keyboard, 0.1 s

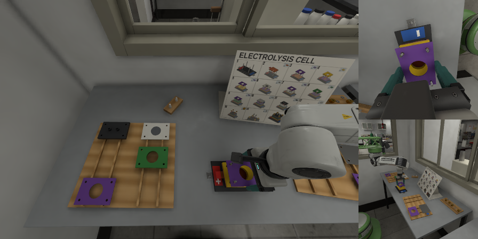R 232 445 64, 0 100 0, 1 0 -100, 83. Base. Camera 528, 0 85 52, 100 0 0

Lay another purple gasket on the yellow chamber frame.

> f3 x10
